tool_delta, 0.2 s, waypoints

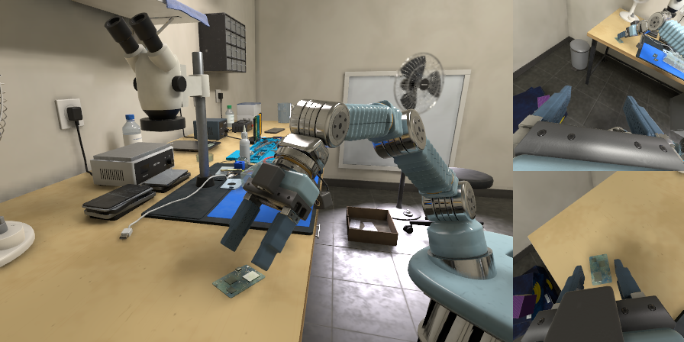R -16 220 367, -51 71 -48, -68 0 73, 56. L 552 65 289, -81 58 -5, -11 -6 99, 94. Camera 263, 0 28 96, 100 1 0

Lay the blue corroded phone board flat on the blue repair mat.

R499499523501501499500 L500500500
